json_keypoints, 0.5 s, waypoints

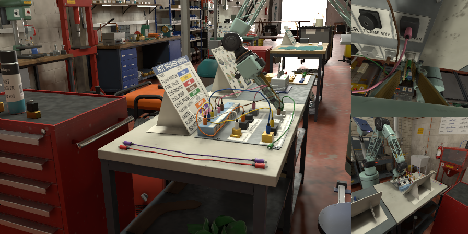R 329 -384 925, -14 60 -79, -97 -23 -1, 13. Base. Camera 1791 190 1315, -75 -59 -28, -61 79 -3
{"arm": {"points": [345.8, -456.3, 1019.5, 345.5, -380.3, 925.1, 313.2, -388.0, 924.9]}, "base": [0.0, 0.0, 0.000]}

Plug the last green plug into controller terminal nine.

{"arm": {"points": [346.6, -457.7, 1023.0, 351.8, -380.5, 928.5, 307.4, -391.0, 928.5]}, "base": [0.3, 0.0, 0.000]}
